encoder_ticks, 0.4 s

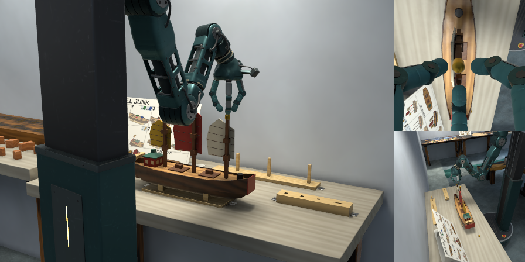R joints -11 20 125 -20 -108 -163, 470 37 1061, 0 0 -100, -94 33 0, 32, tips 0 -24 152, 21 12 152, -21 12 152. Torso joints 769. Base. Camera -812 -935 1377, 74 63 -24, 65 -76 0
1927,2280,3473,1822,814,197,32,0,-24,152,21,12,152,-21,12,152,769,0,0,2048

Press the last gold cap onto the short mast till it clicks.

1828,2191,3619,1835,809,222,18,0,-17,150,12,7,149,-12,7,149,769,0,0,2048
